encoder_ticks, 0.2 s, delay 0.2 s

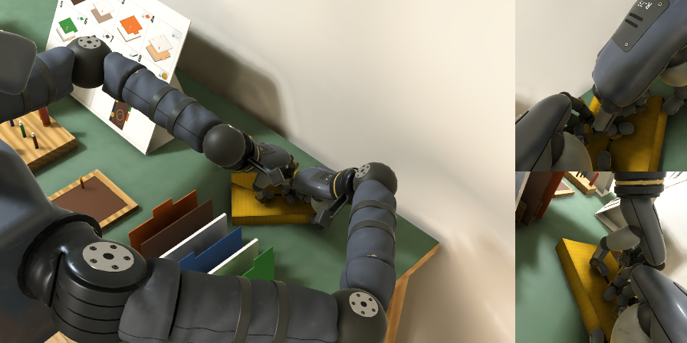R joints 66 45 -75 80 120 -60 -71, 552 -148 16, 1 22 -97, 2 97 23, 24, tips 16 20 107, 16 74 107, 6 43 74, -10 40 66, -21 39 59. L joints 81 6 -98 90 40 -80 92, 555 -82 25, 6 -1 -100, -100 1 -6, 14, tips 17 -27 106, 17 -69 109, 6 -43 74, -10 -40 66, -22 -39 60. Torso joints 596. Camera -185 -735 1033, 52 50 -69, 68 -73 -1
2793,2563,1193,2957,3419,1362,1239,24,16,20,107,16,74,107,6,43,74,-10,40,66,-21,39,59,2974,2114,931,3072,2507,1142,3100,14,17,-27,106,17,-69,109,6,-43,74,-10,-40,66,-22,-39,60,596

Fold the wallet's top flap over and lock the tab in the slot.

2791,2562,1191,2954,3417,1363,1237,24,16,20,107,16,74,108,6,43,74,-10,40,66,-21,39,60,2973,2110,942,3058,2532,1142,3082,14,17,-26,106,17,-67,108,6,-43,74,-10,-40,67,-21,-39,60,596
